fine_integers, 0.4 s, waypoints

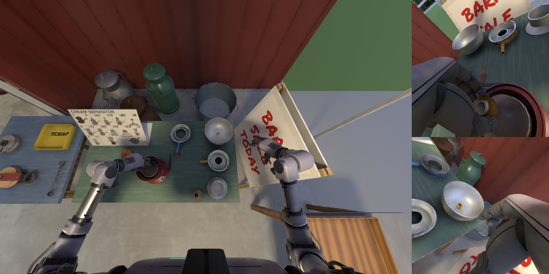R 401 -279 285, 0 0 -100, 87 50 0, 96, tips 15 -12 123, 26 105 124, 5 106 125, -16 106 122, -40 102 103. L 341 349 208, 0 1 -100, -53 85 1, 31, tips 19 -24 124, 23 -71 125, 5 -69 125, -12 -41 58, -27 -38 53. Base. Head 0 69. Camera 216 0 987, 36 0 -93, 0 -100 0
40069,-27908,28450,15700,27211,-21,9600,1501,-1209,12305,2593,10549,12441,500,10638,12530,-1611,10624,12172,-3973,10205,10317,34090,34925,20819,-8606,30195,182,3111,1913,-2371,12424,2261,-7064,12507,500,-6899,12454,-1156,-4092,5754,-2729,-3817,5297,0,0,0,5,12000

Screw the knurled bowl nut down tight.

40028,-27972,28465,15703,27215,-17,9600,1499,-1201,12307,2591,10539,12445,500,10631,12533,-1610,10615,12175,-3972,10200,10320,34043,34756,20809,-2738,31292,23,1489,1800,-6332,10716,2062,-4780,11812,500,-5133,11756,-1148,-4142,5651,-2726,-3906,5113,-1,-2,0,-22,11997
